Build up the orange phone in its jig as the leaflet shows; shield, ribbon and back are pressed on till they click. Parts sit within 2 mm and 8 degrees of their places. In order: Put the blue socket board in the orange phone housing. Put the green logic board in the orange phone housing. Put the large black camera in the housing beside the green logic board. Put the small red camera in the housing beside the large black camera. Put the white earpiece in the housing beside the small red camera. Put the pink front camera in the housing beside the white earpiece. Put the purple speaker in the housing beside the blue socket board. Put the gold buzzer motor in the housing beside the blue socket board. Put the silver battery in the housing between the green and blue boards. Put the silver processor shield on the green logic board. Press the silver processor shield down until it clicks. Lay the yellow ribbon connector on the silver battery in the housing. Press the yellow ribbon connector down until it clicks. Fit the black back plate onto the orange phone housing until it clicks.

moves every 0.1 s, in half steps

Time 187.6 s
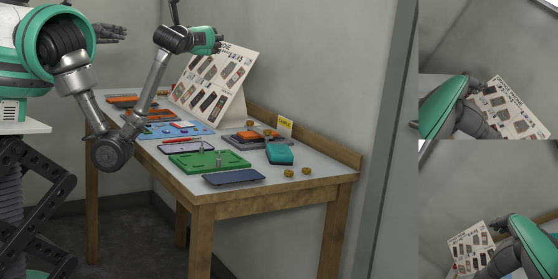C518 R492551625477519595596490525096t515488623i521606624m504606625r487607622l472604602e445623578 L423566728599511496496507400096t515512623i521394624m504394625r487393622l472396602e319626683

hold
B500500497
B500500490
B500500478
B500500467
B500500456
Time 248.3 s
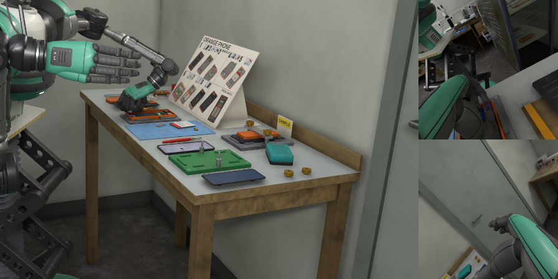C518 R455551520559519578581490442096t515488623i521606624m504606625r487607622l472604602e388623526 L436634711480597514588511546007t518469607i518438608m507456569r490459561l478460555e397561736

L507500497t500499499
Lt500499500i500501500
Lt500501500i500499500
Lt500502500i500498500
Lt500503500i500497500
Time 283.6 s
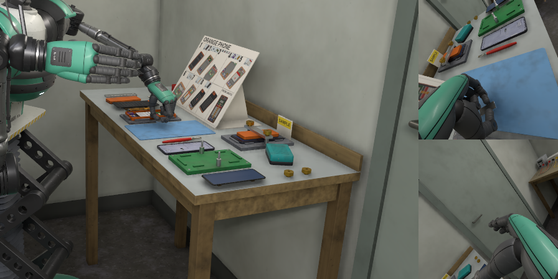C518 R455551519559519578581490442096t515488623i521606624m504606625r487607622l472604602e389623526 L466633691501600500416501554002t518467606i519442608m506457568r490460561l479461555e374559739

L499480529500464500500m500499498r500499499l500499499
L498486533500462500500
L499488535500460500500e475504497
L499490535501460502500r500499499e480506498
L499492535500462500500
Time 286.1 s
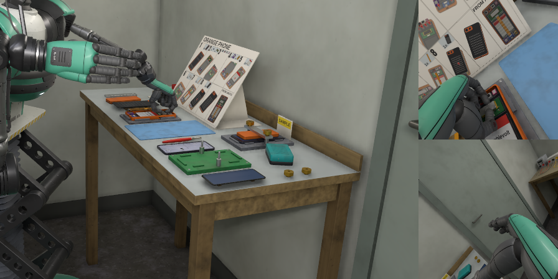C518 R455551519559519578581490442096t515488623i521606624m504606625r487607622l472604602e389623526 L466634718501600499411500454003t518467607i519442608m506456566r490458559l478460554e367561738

Lt500502500i500498500
Lt500503500i500497500
L500500500t500504500i499494500m500500503r500500502l500500502
Lt500502500m500501504
Li499495500
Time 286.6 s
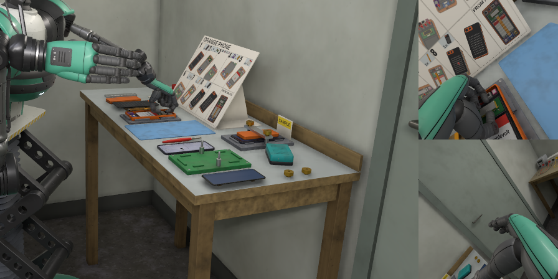C518 R455551519559519578581490442096t515488623i521606624m504606625r487607622l472604602e389623526 L466634718501600499411500455009t518471607i518438608m506456569r490458561l478460555e367561738

Lr500500502l500500501
L501492502i499496501
L501484502r500501501l500501501
L502478499
L502478499i500501500m500500501r500501501
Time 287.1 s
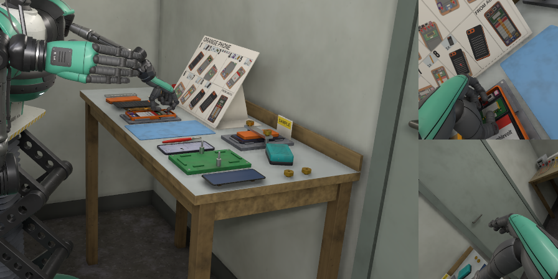C518 R455551520559519578581490442096t515488623i521606624m504606625r487607622l472604602e389623526 L466632718501600499411500454010t518471607i517434608m506457570r490459563l478461557e366561738

L500484500m500500503r500500502l501500502
hold
Li500501500r500500502
Lm500500501l500500501
hold
L500506500503500497500t499497500i500502500m500500501r500500501
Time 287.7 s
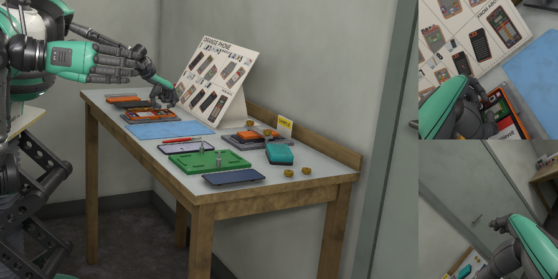C518 R455551519559519578581490442096t515488623i521606624m504606625r487607622l472604602e389623526 L466630718501600499411500454009t518470607i517435608m506457573r491460565l479461559e366560738

L499516503505502491500t500497498i501504498m500499500r499500500
L497518503505502491500t500499500i500502500m500499501r500500501
L497510503502502495500t500497500i500505500
L500502500i500504501
Lt500497500i501505500
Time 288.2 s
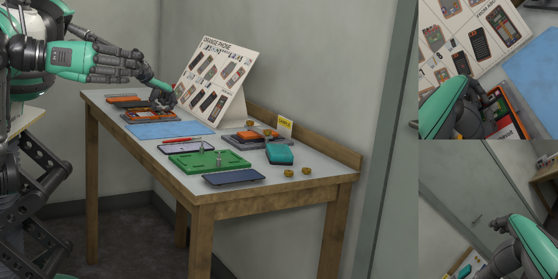C518 R455551519559519578581490442096t515488623i521606624m504606625r487607622l472604602e389623526 L466632719506600502411506456003t517466606i518441608m506456574r491460566l479461559e365560738

Lt500497500i501505500
Li501505500
Lt500498500i500505500
Lt500498500i500504500
Lt500497500
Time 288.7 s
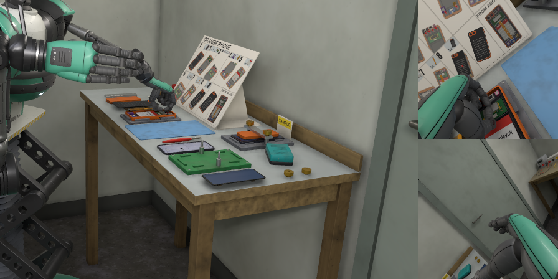C518 R455551519559519578581490442096t515488623i521606624m504606625r487607622l472604602e389623526 L466632719506600502411506456000t518463606i519448608m506456574r491460566l479461559e365560738

Lt500497500i500502499
L500502500t500496500
L498506501t500495500
L498512501t501497498i501504498m500500499r500500499
L500514500i501504498m500500497r500500497l500500498
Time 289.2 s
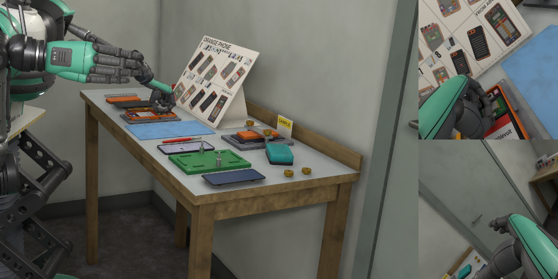C518 R455551519559519578581490442096t515488623i521606624m504606625r487607622l472604602e389623526 L466634719506600502411506456000t518460606i519448608m506456574r491460566l479461559e365560738

L500514500
L499518498t501494497i501507497m500500497r500500497l500500497
L499522498t501489495i502510494m500500497r499500497
L497526499t502488494i502512493m500500497l501499498
L498528501501500502500i502511494m500500497r500500497l501499498
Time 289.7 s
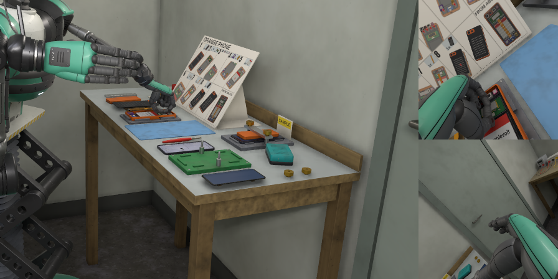C518 R455551519559519578581490442096t515488623i521606624m504606625r487607622l472604602e389623526 L466634719507600502411507456000t517460605i519449606m506456569r490460561l478460556e366560738

Lm500500497l501499498
Lm500500497r500499497l500499498
Lm500500497l500500498
Lm500500497r500499498l500500498
L498524501r500499498l500499498
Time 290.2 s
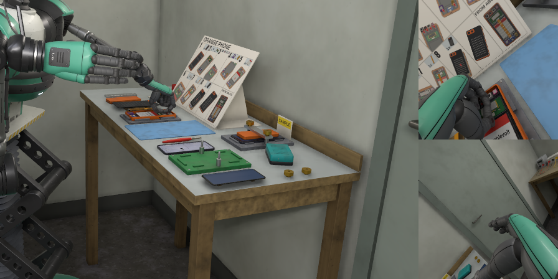C518 R455551519559519578581490442096t515488623i521606624m504606625r487607622l472604602e389623526 L466634719507600502411507456000t517460604i520449606m506456564r490459558l479459552e366560738

L499510503m500499498
L499492503r499499499
L501482502
L500474500500502500500
L499474503500512500500t502493496i501505496m500501503r500500502l500501501
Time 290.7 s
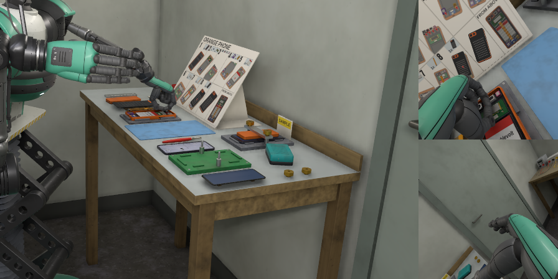C518 R455551520559519578581490442096t515488623i521606624m504606625r487607622l472604602e389623526 L466631719506600502410506457000t517460606i520450607m506455563r490458556l478458551e365560738

L494482507500524500500t501502499i499495499m500502507r501503503l501501502
L495488513501534502500t500509502i498488501m500501507r500501505l501502507
L492494516501538502500t500509501i498488501m500500506r500501504l500502505e469496493
L492494518501538502500t500507501m500500503r500500503l500501503
L490496519500538500500i499497500m500500502r500500502l500500502
